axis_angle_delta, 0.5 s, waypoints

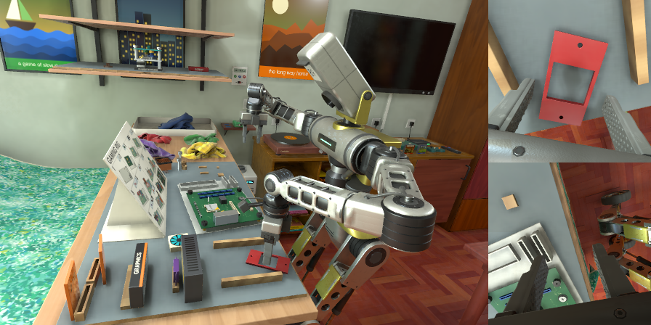R 290 -300 209, 0 0 -100, -100 4 0, 50. L 360 226 54, 0 0 -100, -48 -88 0, 76. Base. Camera 614 822 558, -24 -90 -36, -97 23 8

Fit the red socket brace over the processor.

right position: 0.0 0.0 0.0
left position: 0.0 0.0 -2.8
base: 0.0 0.0 0.0
